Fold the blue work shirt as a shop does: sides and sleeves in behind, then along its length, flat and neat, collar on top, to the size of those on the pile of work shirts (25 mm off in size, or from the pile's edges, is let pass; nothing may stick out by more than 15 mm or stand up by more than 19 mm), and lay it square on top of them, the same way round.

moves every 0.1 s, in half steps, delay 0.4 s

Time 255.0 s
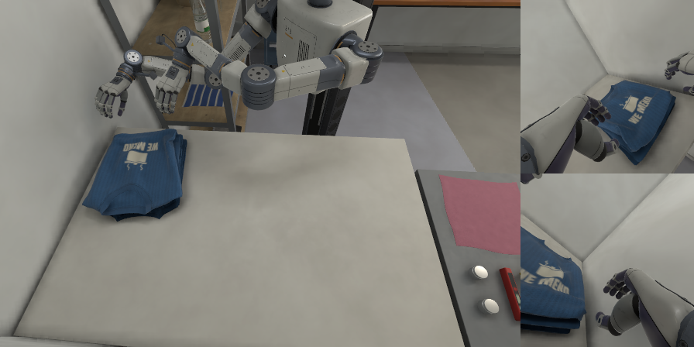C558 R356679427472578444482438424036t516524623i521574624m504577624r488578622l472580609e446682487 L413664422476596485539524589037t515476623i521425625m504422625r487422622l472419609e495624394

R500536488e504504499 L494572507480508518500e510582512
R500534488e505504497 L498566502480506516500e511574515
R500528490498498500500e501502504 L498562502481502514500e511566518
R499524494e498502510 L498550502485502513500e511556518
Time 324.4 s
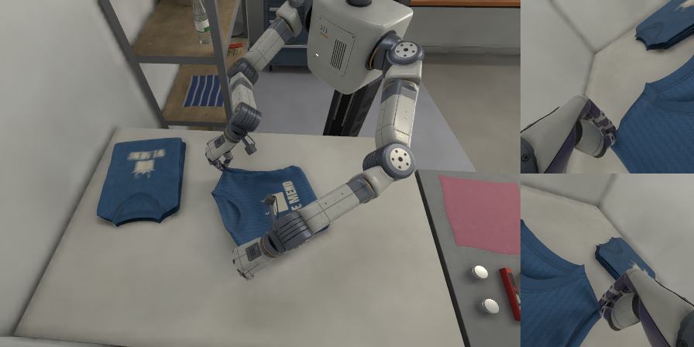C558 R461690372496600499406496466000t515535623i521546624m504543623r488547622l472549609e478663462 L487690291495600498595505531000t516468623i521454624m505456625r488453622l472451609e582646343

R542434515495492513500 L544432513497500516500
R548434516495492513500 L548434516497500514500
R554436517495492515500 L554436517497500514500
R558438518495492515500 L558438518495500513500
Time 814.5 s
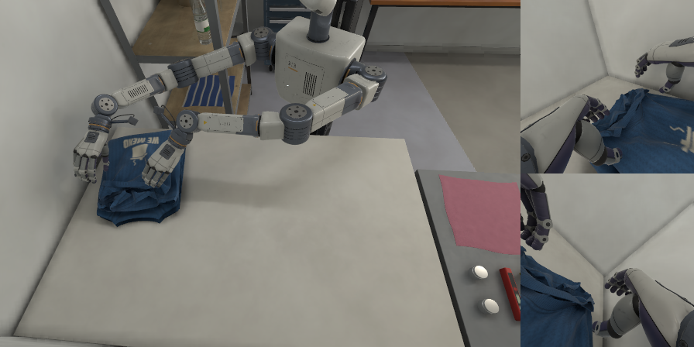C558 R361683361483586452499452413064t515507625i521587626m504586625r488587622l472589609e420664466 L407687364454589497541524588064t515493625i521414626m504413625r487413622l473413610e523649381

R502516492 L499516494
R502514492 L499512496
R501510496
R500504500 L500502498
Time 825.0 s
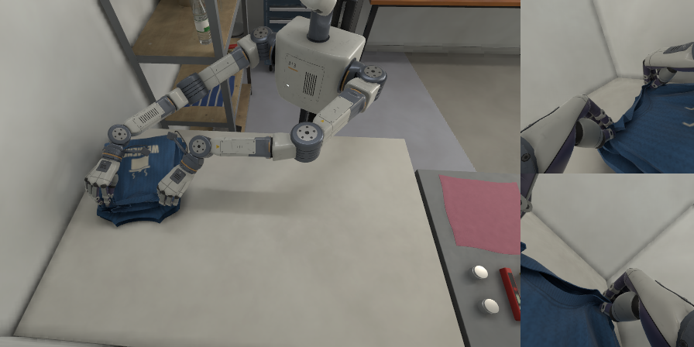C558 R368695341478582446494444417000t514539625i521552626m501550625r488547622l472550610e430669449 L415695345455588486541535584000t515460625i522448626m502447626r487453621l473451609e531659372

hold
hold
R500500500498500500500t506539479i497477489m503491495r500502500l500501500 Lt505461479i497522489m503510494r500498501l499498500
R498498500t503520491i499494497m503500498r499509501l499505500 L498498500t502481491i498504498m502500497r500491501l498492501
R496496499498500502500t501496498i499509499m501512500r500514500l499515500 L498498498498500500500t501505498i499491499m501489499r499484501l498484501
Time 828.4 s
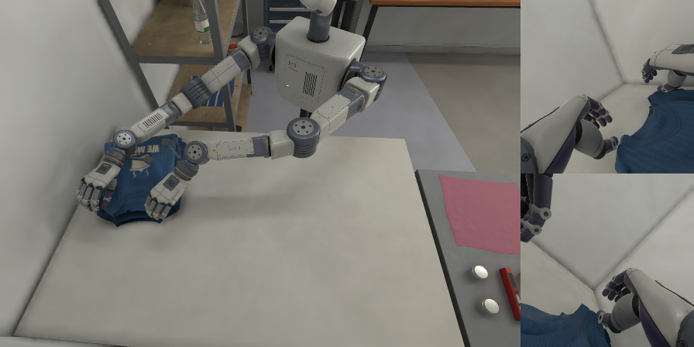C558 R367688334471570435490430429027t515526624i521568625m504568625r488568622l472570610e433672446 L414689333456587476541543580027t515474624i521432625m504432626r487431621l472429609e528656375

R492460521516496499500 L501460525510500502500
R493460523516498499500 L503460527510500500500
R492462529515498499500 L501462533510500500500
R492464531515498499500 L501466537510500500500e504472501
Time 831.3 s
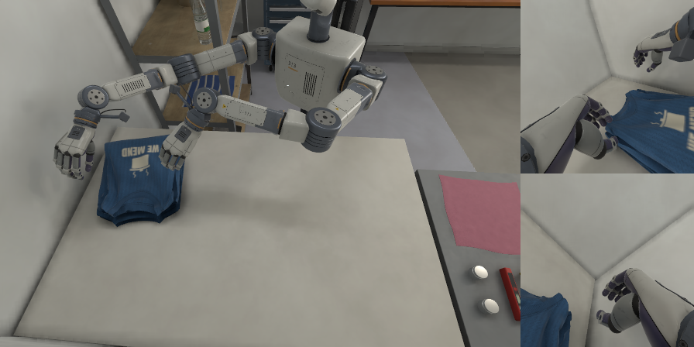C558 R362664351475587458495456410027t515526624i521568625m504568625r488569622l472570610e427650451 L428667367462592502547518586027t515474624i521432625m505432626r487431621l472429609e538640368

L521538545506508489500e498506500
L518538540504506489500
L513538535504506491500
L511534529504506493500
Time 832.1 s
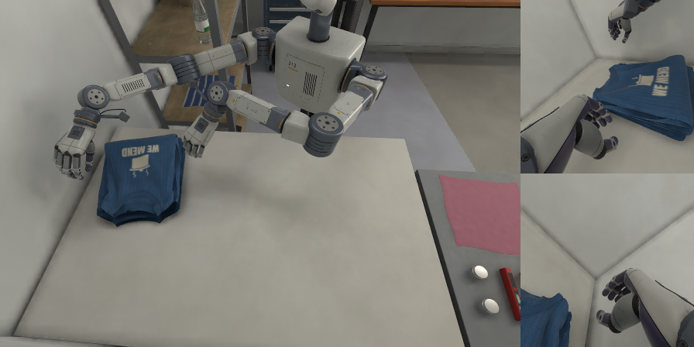C558 R362664351475587458495456410027t515526624i521568625m504568625r488569622l472570610e427650451 L440681388478597513558502582027t515474624i521432625m504432626r487431621l472429609e540643365

L500500500
hold
hold
Lt515494500i501489501m499495501r500499501
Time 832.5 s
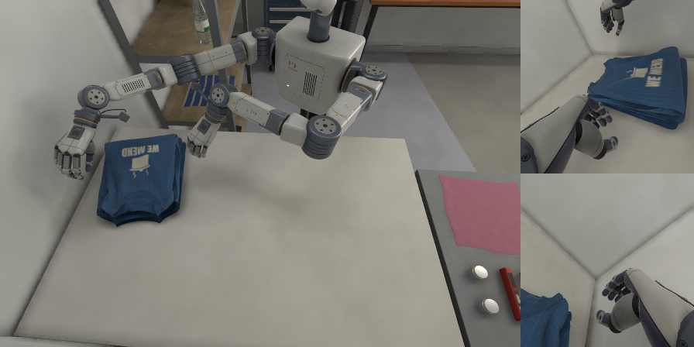C558 R362664351475587458495456410027t515526624i521568625m504568625r488569622l472570610e427650451 L441685391480597514558500581027t515474624i521432625m504432626r487431621l472429609e539645366

Lt539477492i502464498m499480505r499486503l499496500
Lt548458477i504445486m499450499r497461500l495483499
Lt534445462i505442472m500428478r496445489l491467492
Lt501444457i503464477m501442473r496443473l491461483
Lt486461470i502484486l494471482
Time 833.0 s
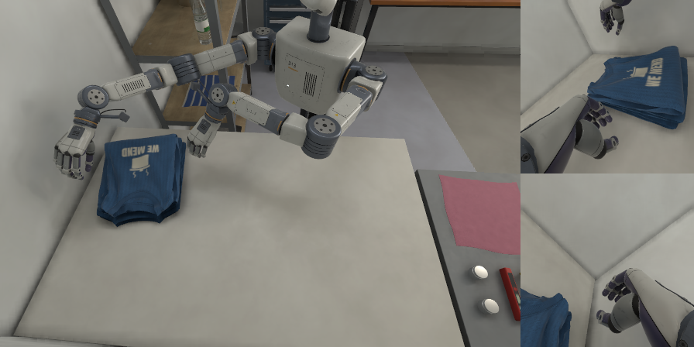C558 R362664351475587458495456410027t515526624i521568625m504568625r488569622l472570610e427650451 L441685391481597514558500581028t519473625i521429626m504430626r487431621l472429609e539645366

Lt489483486i501494494m501490490r499484486
Lt494496498l499492493
Ri500501500 Li500498498r500498499l499495495
Rt515505500i501511501m500505502r500501500 Ll499497496
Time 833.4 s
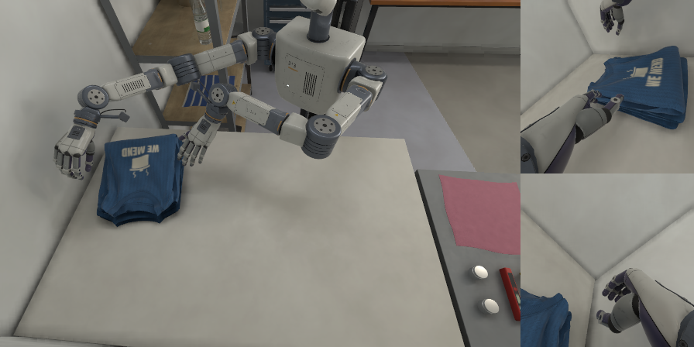C558 R362664351475587458495456410027t515526624i521568625m504568625r488569622l472570610e427650451 L441685391481597514558500581039t570414587i526363603m504357611r483372612l463396601e539645366

Rt540524492i502536498m499522504r499512502l499505500 Ll500500499
Rt549543477i504558485m500555498r497541499l496515499 Lr500499499l500501501
Rt533556462i504555475m500567484r496558488l490538488 Lr500499498l499498497
Rt500557456i503533479m501551479r496558474l490542480 Ll499497496
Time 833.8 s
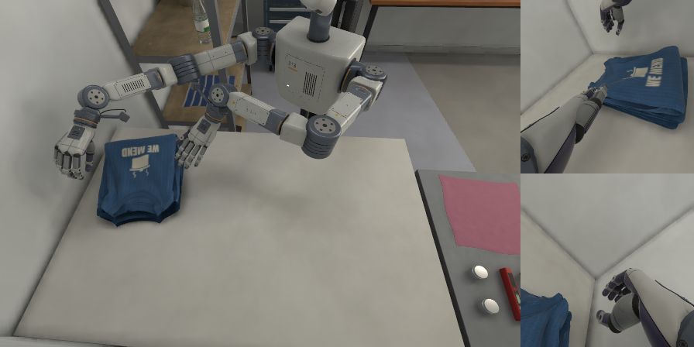C558 R362664351475587458495456410027t515526624i521568625m504568625r488569622l472570610e427650451 L441685391481597514558500581029t556396574i527357597m505347602r482355597l461378587e539645366

Rt487537471i502514488m501525484l494530481
Rt488516488i501508492m500510491l498513489 Lr500499498
Rt494505497m500508492r500504495l499506494
R500502500t498501500l499504496 L498502498500502500500
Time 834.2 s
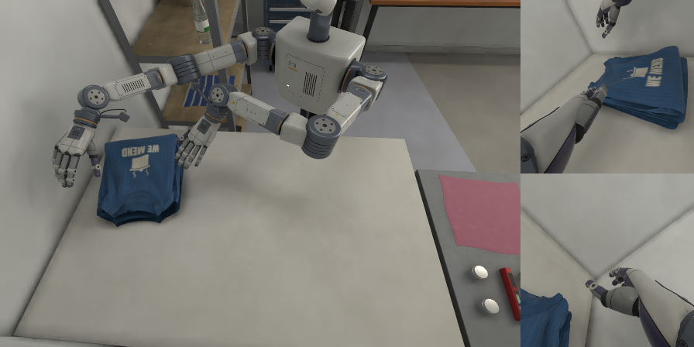C558 R362664351475587458495456410040t570577595i525632608m504633619r484620617l464599604e427650451 L441685391481597514558500581029t556396574i527357597m505347602r482355598l461380589e539645366

R504508503500500498500t498500501r500501499 L495506493498502500500
R507516506503500496500t499500501 L493510486496504501500r500497497
R511526508503502495500 L489514482494506501500
R512530511503502495500e480522531 L489516475492506500500r500497497
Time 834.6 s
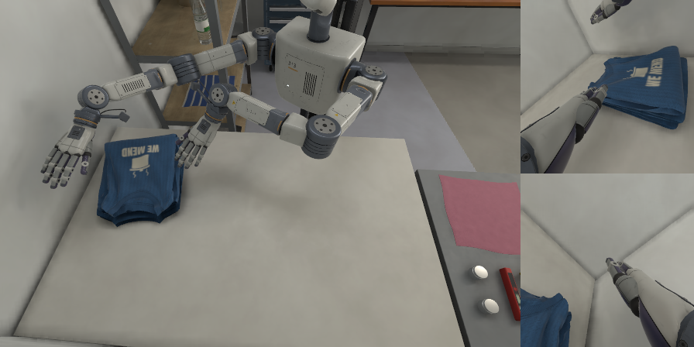C558 R362664351475587458495456410027t557604574i527643598m504650606r482644598l461621588e427650451 L441685391481597514558500581029t556396574i527357597m505347602r482357600l460380589e539645366

R514536513503500495500t501500500e481522533 L485518472490506500500r500498498
R517538516504500493500 L482522470487508502500r500499498
R521546517506502491500t501500500 L481528463487510502500
R521550517506502491500t499500500 L480530459485512501500r500501501e502508498
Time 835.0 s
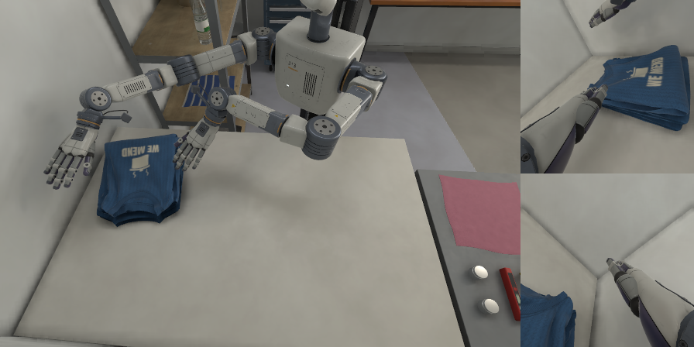C558 R364667352477589460493457410029t556604575i527643597m504653602r482645597l460623585e425653454 L439687388481597512561502579029t556396574i527357597m505347602r482355598l460380588e539646366

R523556519506502489500t499500500 L479530455485512501500
R522556521506502489500t499500500 L476530456485512503500
R522554521508502489500 L476532456485512503500
R523552517506502491500e492516527 L478530459483510503500
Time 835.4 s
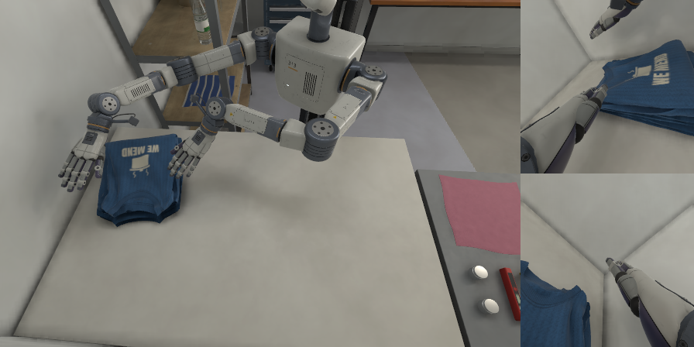C558 R368677356482591463490461408029t557604574i527643597m504653602r482645597l460623585e420660464 L435692380481598504566510574029t556396574i527357597m505347602r482354596l460379588e539649365

R521546517506502491500 L481528462485508501500
R519542516506500491500 L482524468487508502500
R516538513504500493500 L485522472489508502500
R514532509503502495500 L487518475492508500500
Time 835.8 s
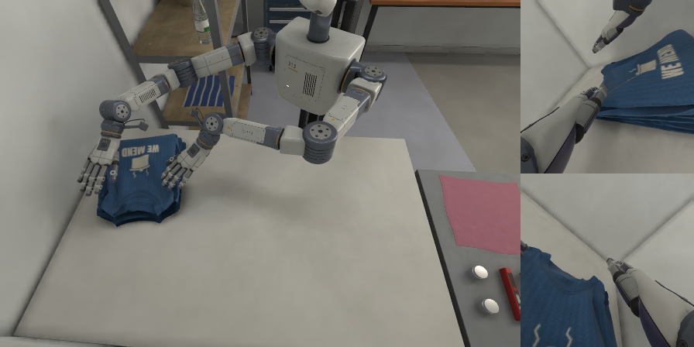C558 R373688360487594468486466407029t555604574i527643597m504653602r482645597l460623585e419665468 L430698371480598496572518567029t556396574i527357597m505347602r482355597l460379588e538651366

R511524508503502495500 L490514480494506501500
R509518508503500496500 L491510484494504501500
R505512505 L496508491496502501500
hold
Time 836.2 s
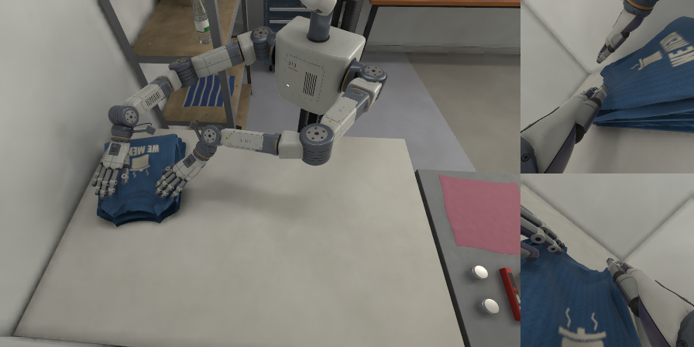C558 R377697363493595471483470406029t555604574i527643597m504653602r482645597l460623585e418668473 L427704364479597487576525560029t556396574i527357597m505347602r482355597l460379588e537655366

L500500498l500501501
Ll500498497
R500500500 L500500500
R500508500 L500508502
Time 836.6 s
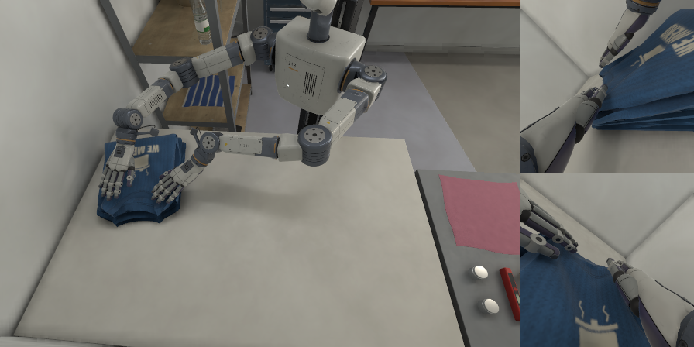C558 R379702365495596473482472406029t555604574i527643597m504653602r482645597l460623585e418670475 L425706360478596484578527556029t556396574i527357597m505347602r482355597l460379588e537656367

R500518500 L500514500
R500524500 L500518500
R500524500 L500518500
R500524500 L500518500
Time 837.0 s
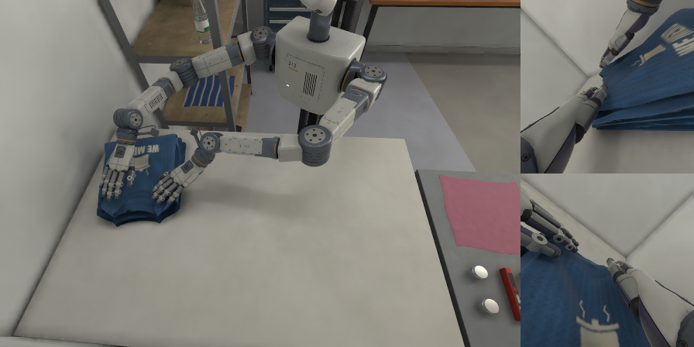C558 R379702365495596473482472406029t555604574i527643597m504653602r482645597l460623585e418670475 L425706360478596484578527556029t556396574i527357597m505347602r482355597l461380589e537656367

R500522500 L500516500
R498514500 L500512500
R498502500
R500498500 L500502500
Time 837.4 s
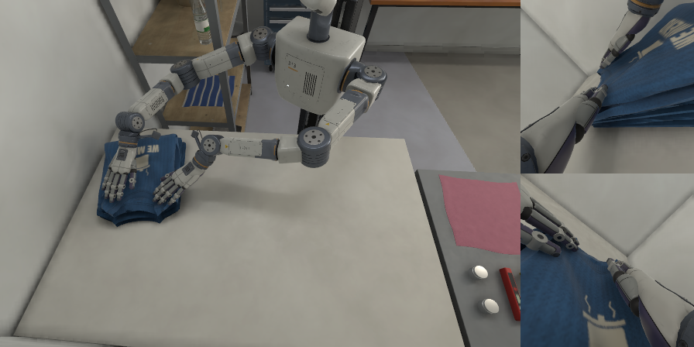C558 R379706365495596473482473406029t555604574i527643597m504653602r482645597l460623585e418672475 L425710360478596484578527556029t556396574i527357597m505347602r482355597l461379588e537658367

R500500500 L500502500
hold
R500502500 L500502498
hold
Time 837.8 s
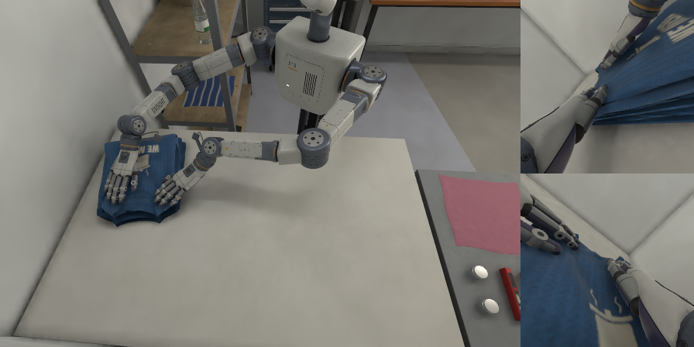C558 R379709365495596473482472406029t555604574i527643597m504653602r482645597l460623585e418674475 L425712360478596484578527556029t556396574i527357597m505347601r482355597l461379588e536660367

hold
hold
L500502500
L500504500l500501501
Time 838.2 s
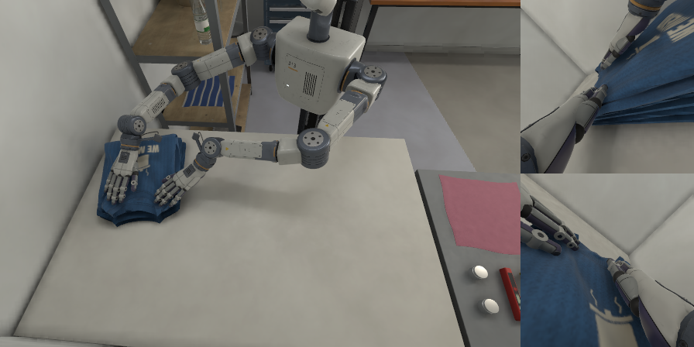C558 R379709365495596473482472406029t555604574i527643597m504653602r482645597l460623585e418674475 L425712360478596484578528556030t556396574i527356597m505347601r482355597l461379588e536660367

L500506500l499498497
L500508500t499500500
L500508500
Lm499501502
hold
Li500501502l500498497
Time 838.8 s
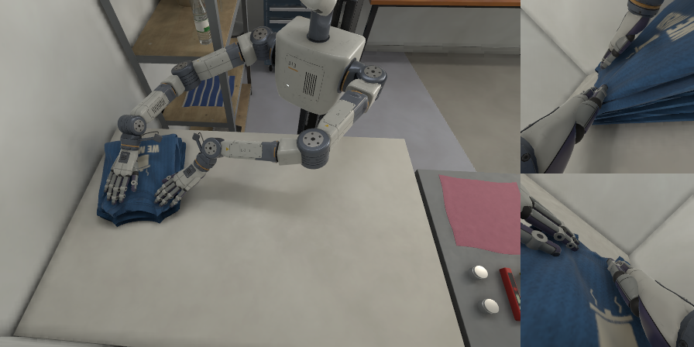C558 R379709365495596473482472406029t555604574i527643597m504653602r482645597l460623585e418674475 L425713360477596484578528556030t556396574i527356596m505346601r482355597l461380589e536661367

hold
L500506498i500502502m500502502
Lr500501500
Lt499500501m500502503
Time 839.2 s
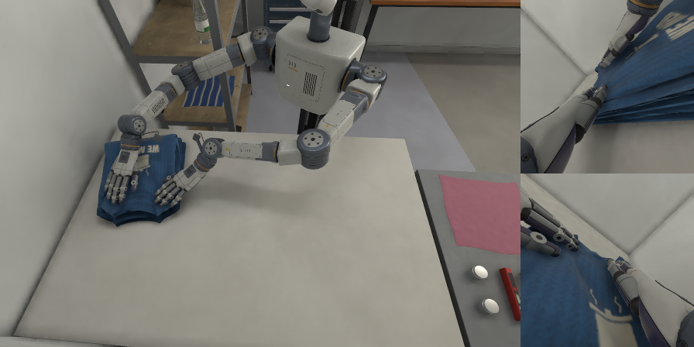C558 R379709365495596473482472406029t555604574i527643597m504653602r482645597l460623585e418674475 L425713360477596484578528556030t555396574i527356596m504346601r482355597l460379588e537661367

L500506500t498499501
Lt497499501
Lt496499500m500501501r500500501
hold
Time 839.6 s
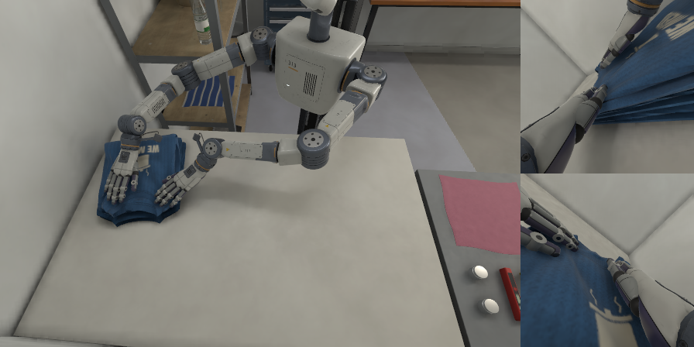C558 R379709365495596473482472406029t555604574i527643597m504653602r482645597l460623585e418674475 L425713360477596484578528556030t555396574i527356596m504346601r482355597l461380588e537661367

Lt499500500i500502502
R496502499 Lm500503503
R494502499 Lt499500500
R494502499 Lm500503503
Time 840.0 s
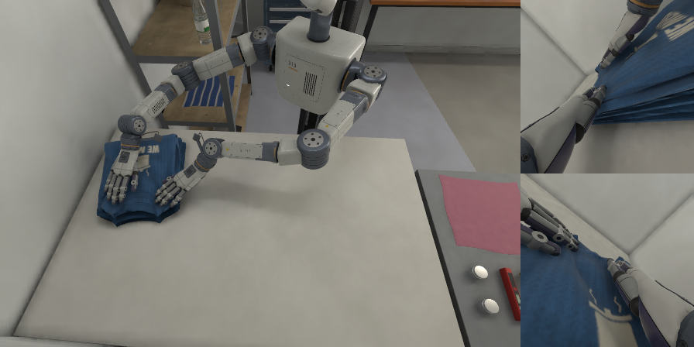C558 R379709365495596473482472406029t555604574i527643597m504653602r482645597l460623585e418674475 L425713360477596483578529556029t552395574i527356596m504345601r482355597l461380588e537661367

R492502498 Li499502503
R490502498 Lt498500501m501503503
R489502496
R489504496 Lm501503504
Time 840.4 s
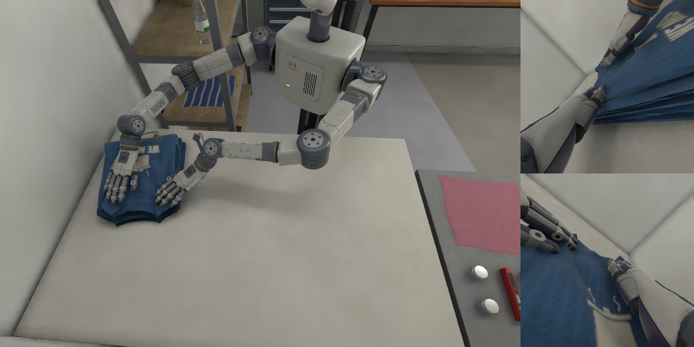C558 R378710365495596473482472406029t555604574i527643597m504653602r482645597l460623585e419674474 L425713360477596483578528556029t552395574i527356596m504346601r482355597l461379588e536661367

R488504498 Lt499499500
R488504498
R490504498 Lt500500499m500504503
R492502498 Lt501501500
